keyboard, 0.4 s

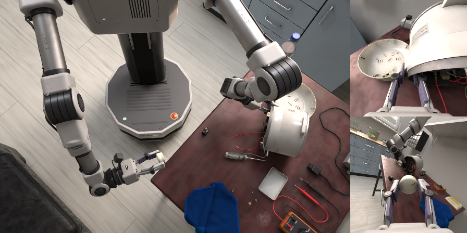R -53 987 177, 92 0 38, 34 -47 -82, 43. L 406 1054 394, 87 44 -22, -24 -1 -97, 20. Camera 1139, 1 95 33, 100 -1 0

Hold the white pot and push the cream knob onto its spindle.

R> x10 L> x20
